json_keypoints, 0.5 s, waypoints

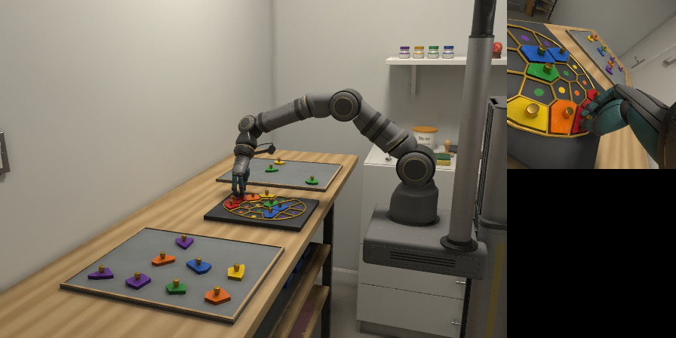R 560 105 39, 1 4 -100, 4 100 4, 4, tips 13 29 104, 20 43 105, 5 47 105. Base. Camera 29 1360 512, 35 -90 -28, -93 -36 -2
{"arm": {"points": [558.9, 100.1, 159.3, 559.3, 93.4, 38.9, 560.2, 116.9, 39.9], "thumb": [12.9, 29.0, 104.5], "index": [20.4, 43.2, 105.0], "middle": [4.9, 47.1, 105.0]}, "base": [0.0, 0.0, 0.000]}

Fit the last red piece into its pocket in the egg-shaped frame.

{"arm": {"points": [558.2, 100.5, 170.0, 558.4, 89.1, 49.5, 559.6, 121.7, 50.8], "thumb": [12.6, 23.8, 104.6], "index": [20.6, 49.8, 104.9], "middle": [4.9, 52.8, 105.4]}}
